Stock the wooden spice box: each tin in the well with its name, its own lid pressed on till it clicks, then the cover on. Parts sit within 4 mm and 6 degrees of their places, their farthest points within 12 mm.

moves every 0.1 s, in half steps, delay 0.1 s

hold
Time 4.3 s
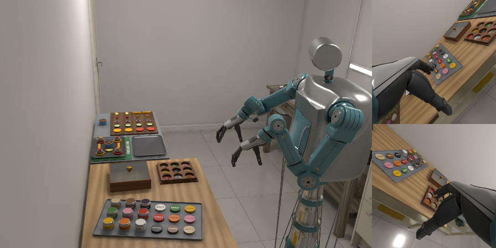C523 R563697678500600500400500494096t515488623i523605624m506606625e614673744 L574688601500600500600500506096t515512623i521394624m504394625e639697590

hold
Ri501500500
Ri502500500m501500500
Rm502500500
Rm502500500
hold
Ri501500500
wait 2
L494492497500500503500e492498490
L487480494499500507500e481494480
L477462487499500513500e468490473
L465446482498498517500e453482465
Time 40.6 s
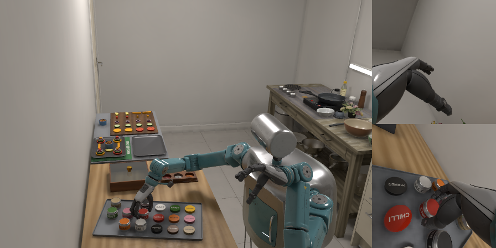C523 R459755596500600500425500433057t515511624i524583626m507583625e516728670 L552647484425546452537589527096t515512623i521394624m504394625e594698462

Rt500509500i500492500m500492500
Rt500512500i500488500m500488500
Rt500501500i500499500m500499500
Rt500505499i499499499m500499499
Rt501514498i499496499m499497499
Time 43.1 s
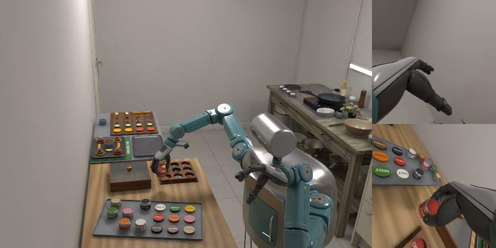C523 R476737665499600500421499439043t515519624i524576625m506576625e559672706 L552648484425546452537589527096t515512623i521394624m504394625e594698462

R521510578501502499500
R514512559
R509514538
R505514521
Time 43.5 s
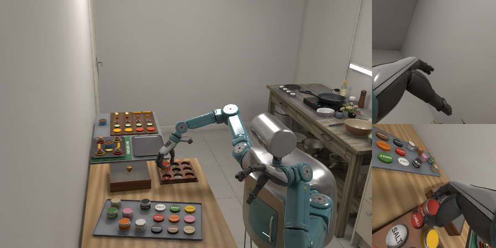C523 R480739683500600500420500440043t515519624i524576625m506576625e567674708 L552647484425546452537589527096t515512623i521394624m504394625e594698462

hold
hold
hold
R499516499
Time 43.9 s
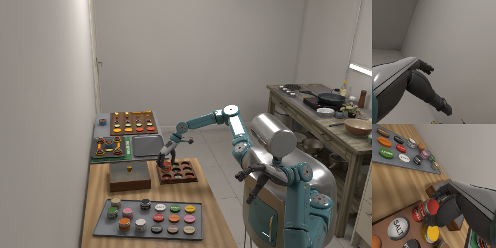C523 R481741684500600500420500440043t515519624i524576625m506576625e567674708 L552647484425546452537589527096t515512623i521394624m504394625e594698462

R499532499500502500500
R500540500
R500538500
R500534500
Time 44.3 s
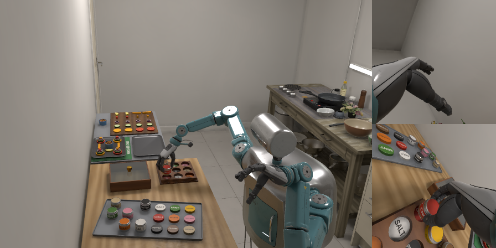C523 R480746684500600500419500441043t515519624i524576625m506576625e566676708 L552647484425546452537589527096t515512623i521394624m504394625e594698462

R500528500
R500524500
R500520500
R500512500
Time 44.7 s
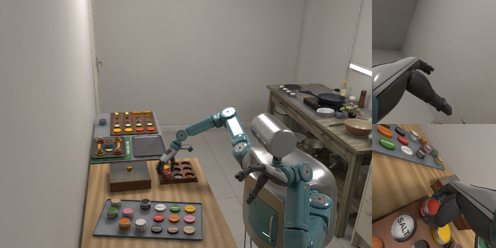C523 R480753684500600500420500441043t515519624i524576625m506576625e564678709 L552647484425546452537589527096t515512623i521394624m504394625e594698462

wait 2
Rt501510498i499495499m500495499
Rt499500500i500499500m500499500
Rt500499500i500501500m500501500
Rt500499500i500502500m500502500
Rt500499500i500503500m500503500
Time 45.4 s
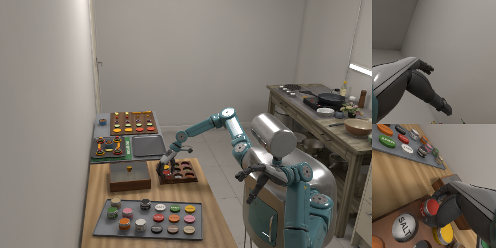C523 R480754684500600500420500441047t515516624i524578625m506578625e563678709 L552648484425546452537589527096t515512623i521394624m504394625e594698462

Rt500498500i500503500m500503500
Rt500496500i500504500m500504500
Ri500502500m500502500
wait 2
R500490500t500497500i500503500m500503500
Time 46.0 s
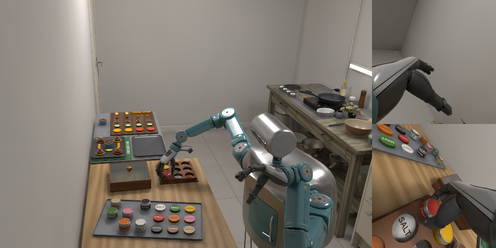C523 R480754684500600500420500441054t515512624i524582625m506581625e563678709 L552647484425546452537589527096t515512623i521394624m504394625e594698462

R500472500
R501448499
R500424497
R486422479
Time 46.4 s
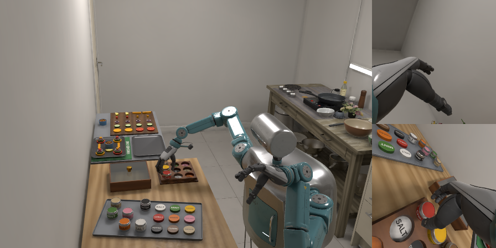C523 R480746684500600500420500441059t515510624i524584625m506584625e565677709 L552647484425546452537589527096t515512623i521394624m504394625e594698462

R466440448
R448464423
R442484412e433506485
R442494412e424520482
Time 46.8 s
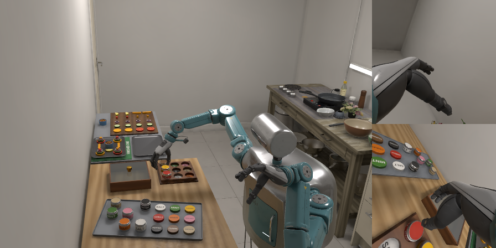C523 R473735672500600500420500441060t515510624i524584625m506584625e560674707 L552648484425546452537589527096t515512623i521394624m504394625e594698462

R442498409e421540483
R442500409500498500500
R442500409
R440500411499500501500
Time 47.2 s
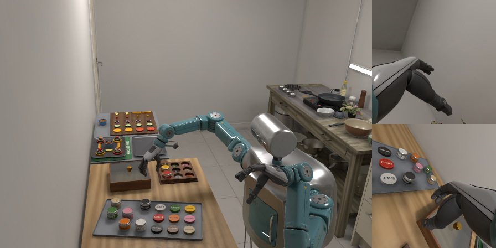C523 R460735654501600501420501440060t515510624i524584625m506584625e544683703 L552647484425546452537589527096t515512623i521394624m504394625e594698462

R441500414e410648429
R440500411e412602409
R439496407
R442498407
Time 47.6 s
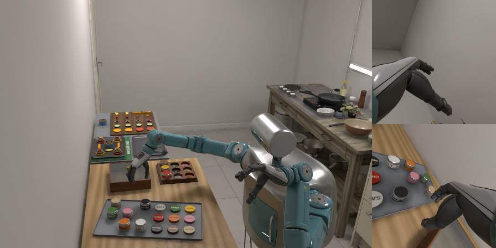C523 R446735633501600500420501440060t515510624i524585625m506584625e520713684 L552647484425546452537589527096t515512623i521394624m504394625e594698462

R443500408
R442500409
R442500409
R440504411
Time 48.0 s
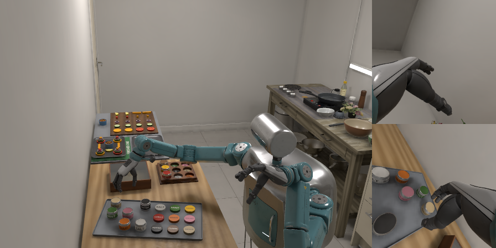C523 R434735613501600500420501440060t515510624i524585625m506584625e508715663 L552647484425546452537589527096t515512623i521394624m504394625e594698462

R443510414
R453522427
R465538449
R479544473
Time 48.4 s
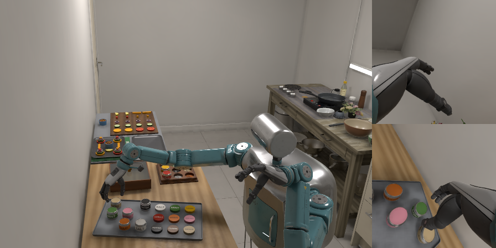C523 R425738599501600500420501440060t515510624i524585625m506584625e503712648 L552648484425546452537589527096t515512623i521394624m504394625e594698462

R491538489
R497524497
R499510501
hold
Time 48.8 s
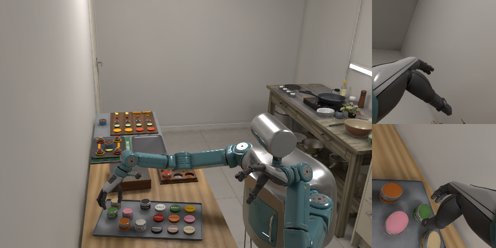C523 R423745597500600500420500440060t515510624i524585625m506584625e503713643 L552647484425546452537589527096t515512623i521394624m504394625e594698462

hold
hold
R501514499t500501500i500498500m500499500
R501528499
R501540499
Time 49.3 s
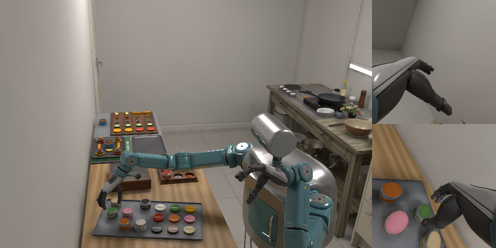C523 R423747597500600500420500440059t515510624i524584625m506584625e503715643 L552647484425546452537589527096t515512623i521394624m504394625e594698462

R500540500
R501534501
R500524500
hold
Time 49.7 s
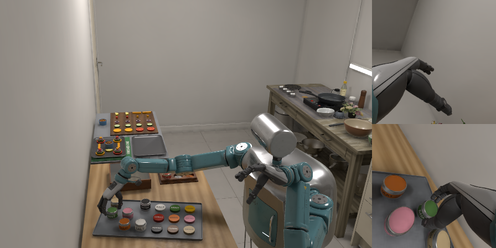C523 R423754597500600500420500440057t515511624i524583625m506583625e504718644 L552648484425546452537589527096t515512623i521394624m504394625e594698462

R500504500
hold
Rt500506500i500494500m500495500
Rt500511500i500488500m500489500
Rt500512500i500488500m500488500
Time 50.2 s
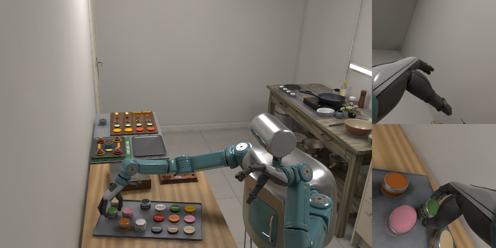C523 R423755597500600500420500440056t515512624i524582625m506583625e504718644 L552647484425546452537589527096t515512623i521394624m504394625e594698462

Rt501500500i499500500m500501500
Rt501507499i499499499m500501499
Rt502516497i499496499m500497498
Rt501519497i499492499m500493498
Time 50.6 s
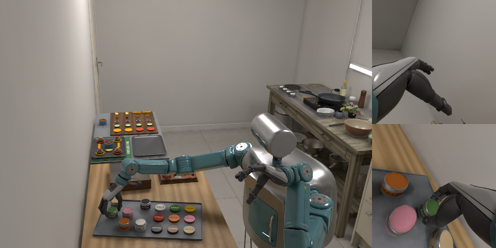C523 R423755597500600500420500440047t515516625i524577625m506578625e504718644 L552647484425546452537589527096t515512623i521394624m504394625e594698462

Ri499491499
R501490499t501518496i499487498m500490498
R500472500m500489498
R503448508
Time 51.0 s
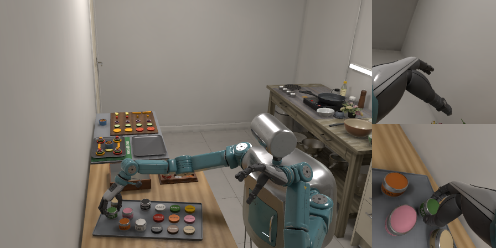C523 R423754597500600500420500440043t515519624i524577625m506577625e504718644 L552648484425546452537589527096t515512623i521394624m504394625e594698462

R512430522t501519496m500491498
R526430545500496500500
R539448570500492500500e515494581
R547470588500490500500
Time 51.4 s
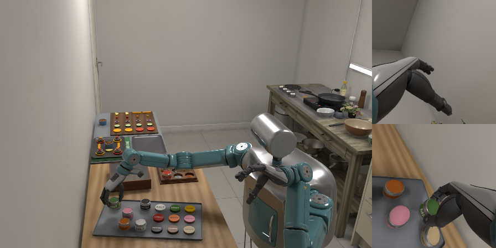C523 R426742601500600500421500439043t515518624i524576625m506576625e504715649 L552648484425546452537589527096t515512623i521394624m504394625e594698462

R551484595499490499500
R551490595499490499500
R553496597501490499500
R553500597501490499500
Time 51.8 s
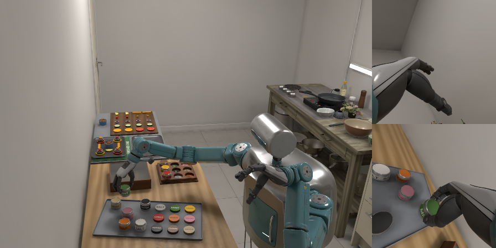C523 R436737620499600500425499434043t515518624i524576625m506576625e511716670 L552647484425546452537589527096t515512623i521394624m504394625e594698462

R552500598500490497500
R552502598499490499500
R553502597499490499500
R553500594501490499500e576416580
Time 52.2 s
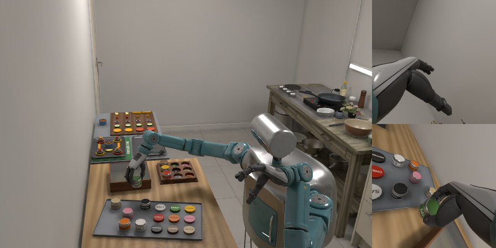C523 R448737643499600500431499428043t515518624i524576625m506576625e527709693 L552648484425546452537589527096t515512623i521394624m504394625e594698462

R551498587501490499500e577368567
R549498585500490500500e571354543
R548498592499492499500e563382522
R549496598499492499500
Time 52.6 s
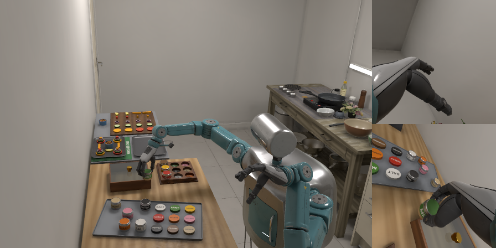C523 R459737662499600500436500423043t515518624i524576625m506576625e542683702 L552648484425546452537589527096t515512623i521394624m504394625e594698462

R552498598499492499500
R554500595500490500500
R553500594501490499500
R551500595501490499500
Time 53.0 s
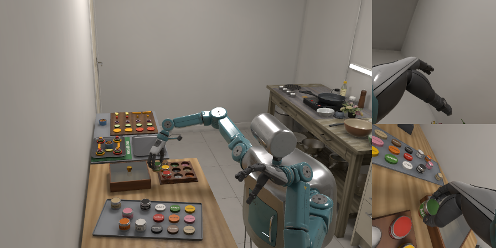C523 R469737680499600500440499420043t515518624i524576625m506576625e551677705 L552648484425546452537589527096t515512623i521394624m504394625e594698462

R551500595501490499500
R553502594500490500500e530520514
R551504592501490499500e525532514
R547508586501490499500e510524509
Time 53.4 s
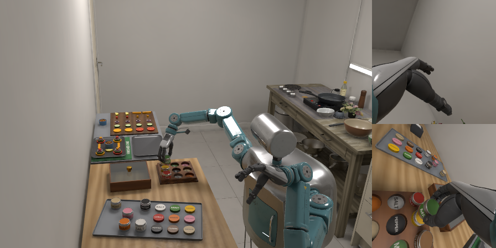C523 R481737702499600499447499415043t515518624i524576625m506576625e559679708 L552648484425546452537589527096t515512623i521394624m504394625e594698462

R539510573501492499500e503520506
R531512555501494499500e500522506
R520516537501496499500
R512514522
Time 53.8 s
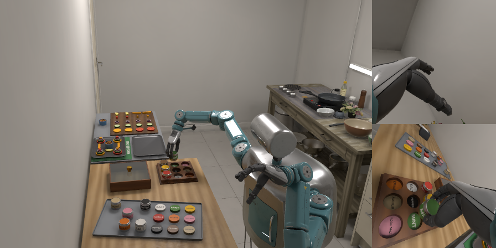C523 R489739716499600500451499413043t515518624i524576625m506576625e560683709 L552647484425546452537589527096t515512623i521394624m504394625e594698462

R505508510
hold
hold
R497516500500498500500
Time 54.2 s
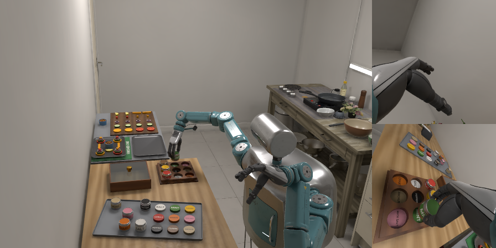C523 R490741719500600500452500412043t515518624i524576625m506576625e560684709 L552648484425546452537589527096t515512623i521394624m504394625e594698462

R497532500
R497538500
R497536500
R500532500
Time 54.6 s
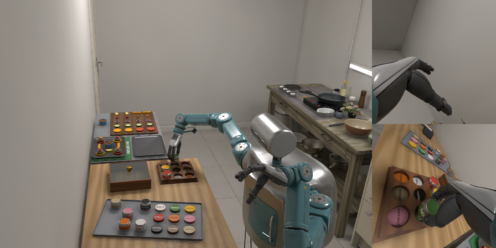C523 R490747719500600500453500412043t515518624i524576625m506576625e558686709 L552648484425546452537589527096t515512623i521394624m504394625e594698462

R500528500
R500524500e499516501
R500520500e499516501
R500512500
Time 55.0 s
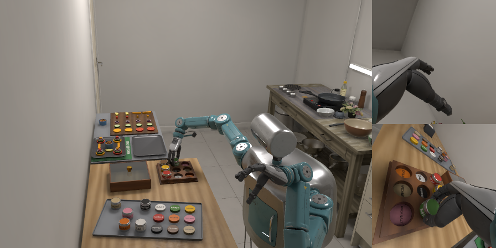C523 R490753719500600500453500412043t515518624i524576625m506576625e557688709 L552647484425546452537589527096t515512623i521394624m504394625e594698462

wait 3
Rt501510498i499495499m500496499
Rt499500500i500499500m500499500
Rt500499500i500501500m500501500
Rt500499500i500502500m500502500
Rt500499500i500502500m500503500
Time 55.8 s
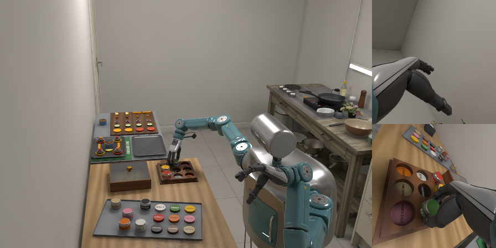C523 R490754719500600500453500412046t515516624i524577625m506577625e557689709 L552647484425546452537589527096t515512623i521394624m504394625e594698462

Rt500498500i500503500m500503500
Rt500496500i500504500m500504500
Ri500503500m500502500
hold
Rm500501500
R500490500t501497500i499503500m500503500
R500472500
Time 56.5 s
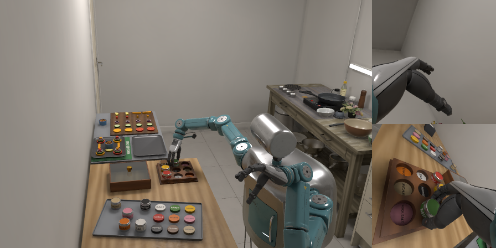C523 R490754719500600500453500412055t515512624i525581625m506581625e557689709 L552647484425546452537589527096t515512623i521394624m504394625e594698462

R499446499
R498422496t500499500i500501500
R493422475
R483440439500502500500
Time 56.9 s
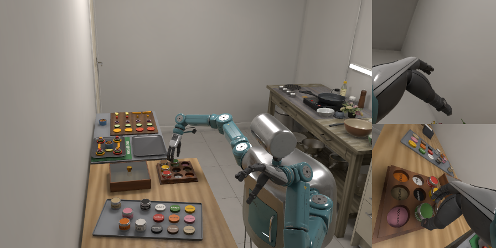C523 R489741718500600500453500412060t515509624i524584625m507584625e560685709 L552647484425546452537589527096t515512623i521394624m504394625e594698462

R473464411
R471482401500502500500
R469494397
R471498395497504500500
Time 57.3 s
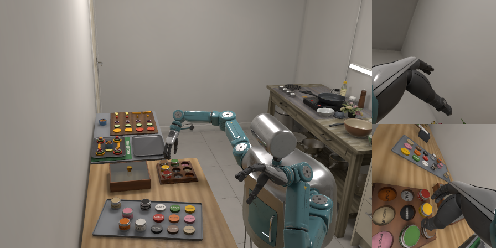C523 R485735702500600501452501412060t515509624i524584625m507584625e562683709 L552648484425546452537589527096t515512623i521394624m504394625e594698462

R471500395
R469500397499502501500
R469500397500502500500
R469500397
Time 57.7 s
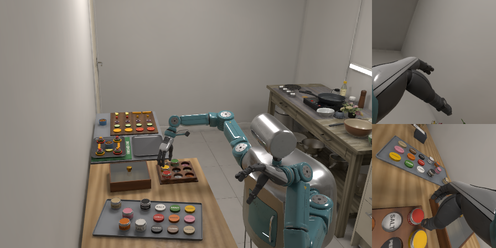C523 R478735680500600500450500413060t515509624i524584625m507584625e558683708 L552647484425546452537589527096t515512623i521394624m504394625e594698462

R469500397499502501500
R469500397499504501500
R469500397
R469500397
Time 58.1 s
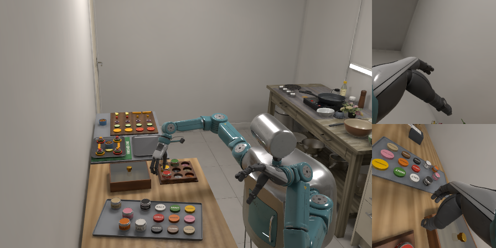C523 R472735658500600500448500414060t515509624i524584625m507584625e548686706 L552647484425546452537589527096t515512623i521394624m504394625e594698462

R469500397500502500500
R471502398500504500500
R471506398
R472512399499502501500
